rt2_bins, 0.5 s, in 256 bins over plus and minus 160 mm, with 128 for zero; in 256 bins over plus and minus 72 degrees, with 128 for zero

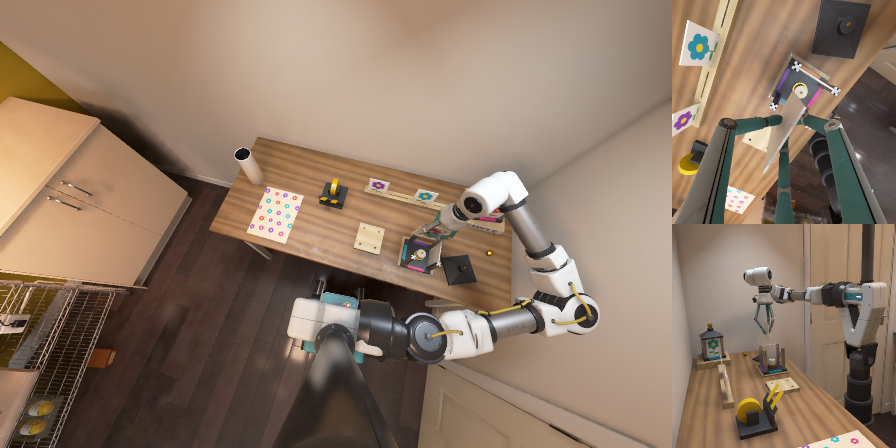R 384 -288 1080, 1 7 -100, -100 10 -1, 0, tips 0 -9 199, 4 3 200, -5 3 199. Base. Camera 54 1 1871, 35 7 -93, 19 -98 -1

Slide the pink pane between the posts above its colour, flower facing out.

0 79 110 115 129 128 128 254 128 128 128 128 127 127 128 128 128 128 128 128
